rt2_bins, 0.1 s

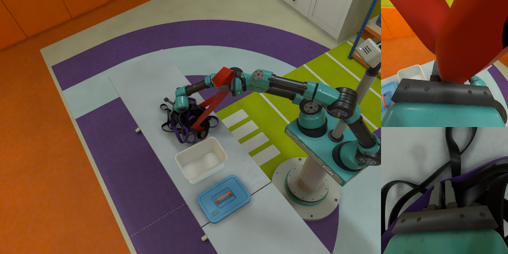R 657 -796 27, 25 -41 -88, -86 -51 -1, 8. L 519 -411 584, 75 -64 -16, -64 -76 0, 12. Camera 1119 397 1805, -24 -49 -84, -82 57 -10

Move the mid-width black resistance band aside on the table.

0 128 128 128 128 128 128 255 128 129 138 128 127 127 237
